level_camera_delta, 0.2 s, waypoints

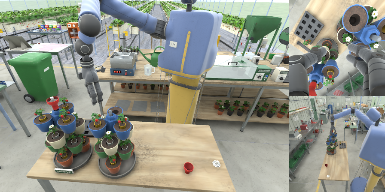R -266 447 674, -1 100 -1, 59 0 -81, 52, tips 0 -38 177, 15 37 178, -15 37 178. Base. Camera 895, 0 54 84, 100 -1 0

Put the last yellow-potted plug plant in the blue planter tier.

R478531536501490500499t500500500i500500500m500500500 B500500500
